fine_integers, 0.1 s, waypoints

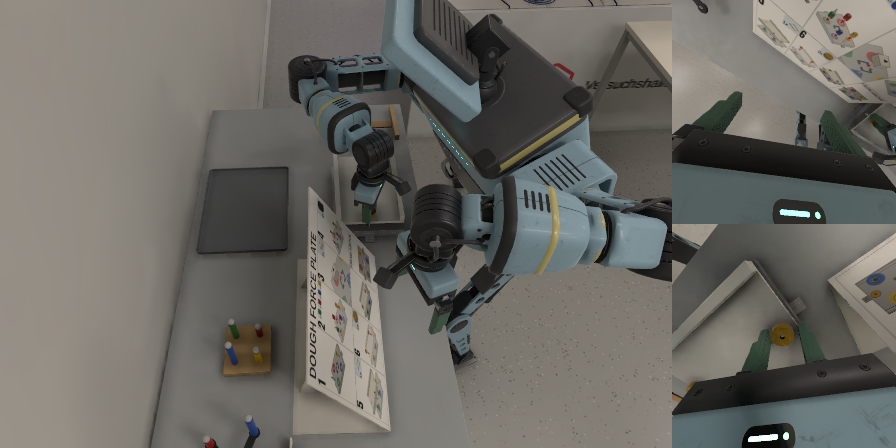R 349 -18 76, -1 0 -100, 68 74 0, 38. L 435 348 288, 0 0 -100, 0 -100 0, 110. Base. Camera 719 696 1006, -23 -59 -77, -93 37 -1
34874,-1835,7636,-11351,-29174,9,3815,43517,34840,28761,-31415,-11,-6,11000,0,0,0

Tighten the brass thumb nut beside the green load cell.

34859,-1800,7612,1713,-31292,-35,3814,43459,34845,28788,-31416,-12,-6,11000,52,0,2
